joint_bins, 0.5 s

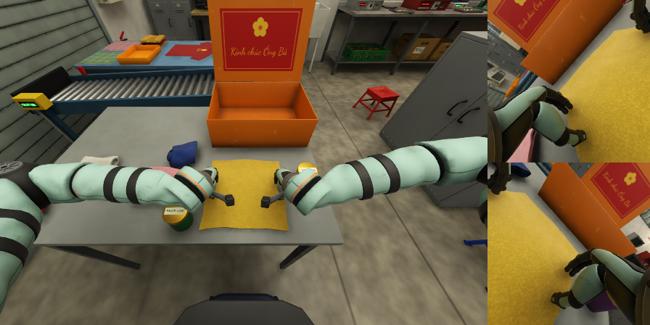R joints 95 58 -93 131 66 -95 135, 477 -110 23, 5 0 -100, 100 0 5, 43, tips 12 12 104, 17 67 105, 3 67 105. L joints 79 53 -74 129 70 -109 130, 480 95 25, 5 0 -100, -100 0 -5, 43, tips 13 -12 104, 18 -67 105, 3 -67 105. Torso joints 148. Base. Head 0 36. Camera 213 0 473, 64 0 -77, 0 -100 0

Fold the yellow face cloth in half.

126 126 127 127 126 128 128 135 128 128 128 128 128 128 128 128 128 126 127 127 127 125 129 128 136 128 128 128 128 128 128 128 128 128 128 128 128 128 128 128
